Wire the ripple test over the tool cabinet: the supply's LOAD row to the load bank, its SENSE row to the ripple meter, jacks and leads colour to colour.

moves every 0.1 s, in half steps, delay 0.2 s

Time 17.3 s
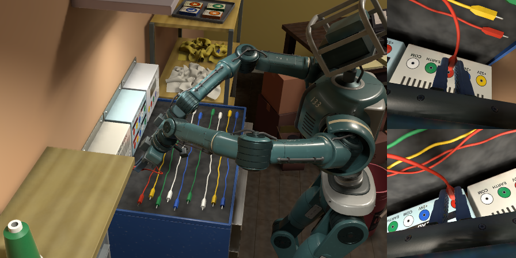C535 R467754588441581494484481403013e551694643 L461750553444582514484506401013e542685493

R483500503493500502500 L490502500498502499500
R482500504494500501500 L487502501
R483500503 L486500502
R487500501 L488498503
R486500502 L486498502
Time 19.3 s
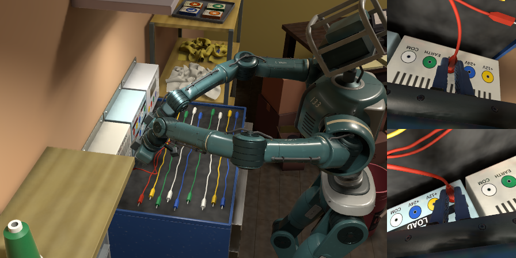C535 R458753589440579491484477404011e550699639 L453750554444582514483505401013e539687498

R503502500500500497510 L502502501500500500510
R501500498500500497509
hold
R501500498 L500498500
R512504497
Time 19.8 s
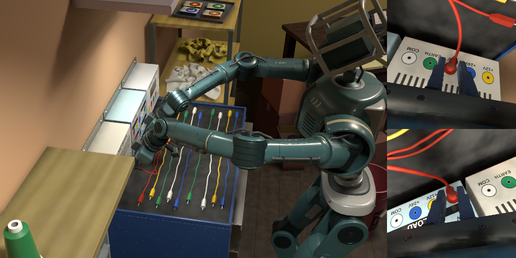C535 R458753589440580491484477404020e550700638 L454751554444582514483505402023e539687498

R522508494e502486514
R526508495
R526510495
R517506497
hold
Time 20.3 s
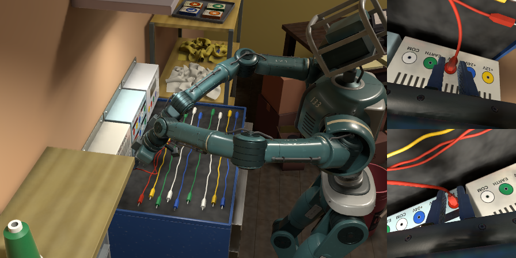C535 R464755588441580491484477404020e551697642 L454750554444582514483505402023e539687498

hold
R500502497500500500480
hold
R500500500
hold
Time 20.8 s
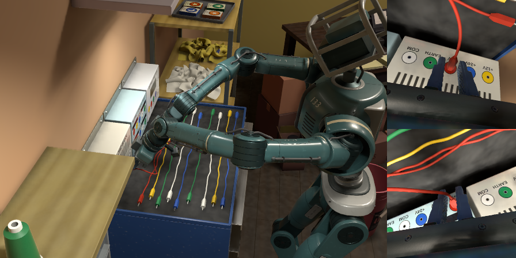C535 R465756588441580491484477404009e551697642 L454750554444582514483505402023e539687498

hold
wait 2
R492494504
R488494506
R483494510502502504500
R475494514502502507500
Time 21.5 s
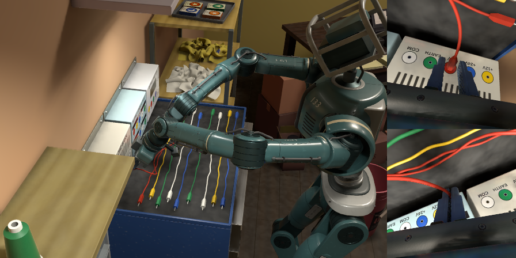C535 R465756587442581491484477404002e551697642 L454750554444582514483505402023e539687498

R467494518501502508500
R462494522501504508500
R460494520
R461494519501504508500
R462490522
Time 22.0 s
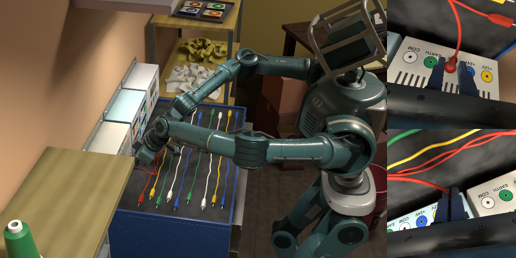C535 R465757587441580492484478404003e551699641 L455750554443581514483505402023e539687498

R463488527
R462488524
R465490521
R474490515500504507500
R484490508499502504517
